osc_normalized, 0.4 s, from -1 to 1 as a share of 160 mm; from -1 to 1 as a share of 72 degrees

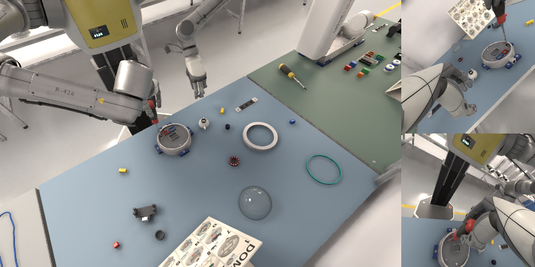R 516 -41 202, 1 -1 -100, -87 49 -2, 26, tips 15 28 134, 25 70 135, 7 71 135, -11 65 132. L 432 192 94, 0 0 -100, -98 20 0, 42, tips 14 -22 134, 26 -80 135, 7 -80 135, -11 -44 71. Base. Camera 1014 -154 705, -50 31 -81, 57 82 -4

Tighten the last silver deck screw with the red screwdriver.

[-0.009, 0.005, -0.001, 0.002, 0.000, -0.657, 0.79, 0.000, 0.000, 0.000, 0.000, 0.000, 0.000, 0.000, 0.000, 0.000, 0.000, 0.000, 0.000, -0.001, -0.002, 0.001, 0.000, 0.000, 0.000, 0.19, 0.000, 0.000, 0.000, 0.000, 0.000, 0.000, 0.000, 0.000, 0.000, 0.000, 0.000, 0.000, 0.000, 0.000, 0.000]
